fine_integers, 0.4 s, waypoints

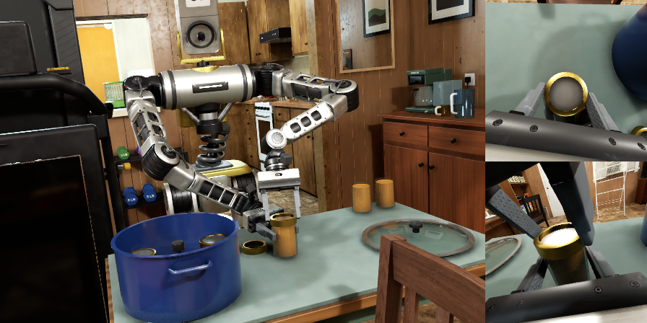R 456 74 75, 96 22 -18, 23 -97 0, 65. L 455 76 121, 44 -13 -89, -28 -96 0, 70. Base. Camera 1526 -345 492, -94 28 -18, 30 95 -9
45576,7420,7544,-22890,-2613,-19115,6547,45526,7621,12140,29598,-4206,7131,7016,0,0,0

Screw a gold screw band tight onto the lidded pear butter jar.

45590,7418,7578,-22896,-2623,-19164,5957,45522,7632,11946,29633,-4068,7011,8213,6,-1,-1
